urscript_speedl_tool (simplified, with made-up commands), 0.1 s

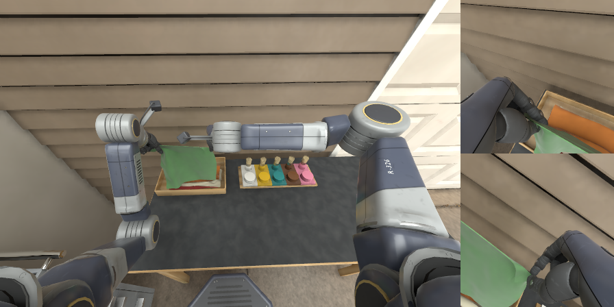R -71 403 424, -17 97 20, -13 -22 97, 0, tips 16 40 123, 16 55 125, 7 45 63, -10 43 56, -22 42 51. L -261 409 418, 33 92 23, 76 -12 -64, 0, tips 6 -47 123, 20 -44 123, 6 -45 63, -10 -43 56, -22 -42 51. Base. Camera 671, 0 72 70, 100 0 0

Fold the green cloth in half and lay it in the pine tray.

right: speedl(in_tool([-0.007, -0.028, 0.044, 0.00, 0.00, 0.00]), a=5)
right: rq_move(254)
right: set_thumb([0.000, 0.000, 0.000])
right: set_index([0.000, 0.000, 0.000])
right: set_middle([0.000, 0.000, 0.000])
right: set_ring([0.000, 0.000, 0.000])
right: set_little([0.000, 0.000, 0.000])
left: speedl(in_tool([-0.030, 0.011, 0.043, -0.02, -0.02, -0.01]), a=5)
left: rq_move(253)
left: set_thumb([0.000, 0.000, 0.000])
left: set_index([0.000, 0.000, 0.000])
left: set_middle([0.000, 0.000, 0.000])
left: set_ring([0.000, 0.000, 0.000])
left: set_little([0.000, 0.000, 0.000])
set_base([0.000, 0.000, 0.00])
